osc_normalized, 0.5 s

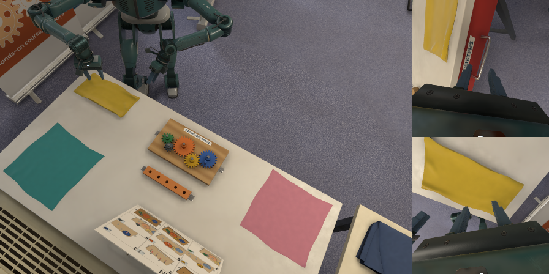R 516 -190 912, 0 1 -100, 6 -100 -1, 51. L 459 58 803, 37 -51 -78, -69 40 -60, 37. Base. Camera 1345 231 1955, -42 8 -90, 6 100 6

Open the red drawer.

[0.134, -0.099, 0.005, -0.012, 0.006, -0.521, 0.07, 0.085, -0.079, -0.300, -0.122, -0.179, -0.059, 0.33, 0.000, 0.000, 0.000]
